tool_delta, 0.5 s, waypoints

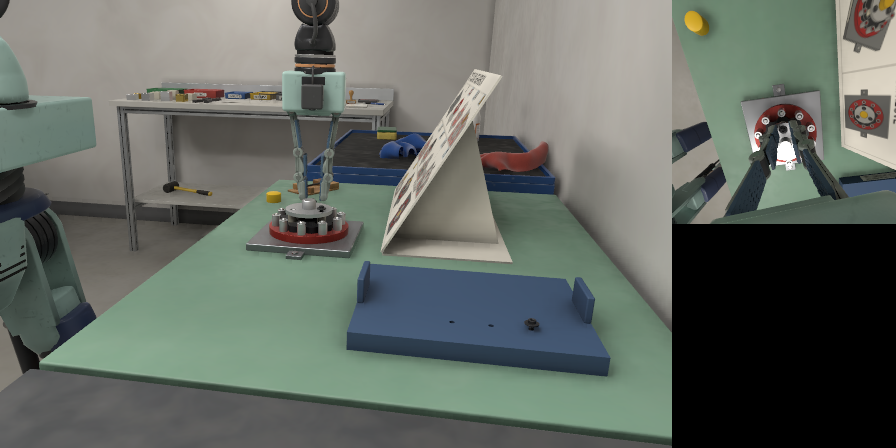R -33 206 904, 0 100 -1, 100 0 -5, 20. Base. Camera 1137, 1 29 96, 100 -2 0

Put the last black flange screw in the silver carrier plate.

R425552478499497466503 B500500500
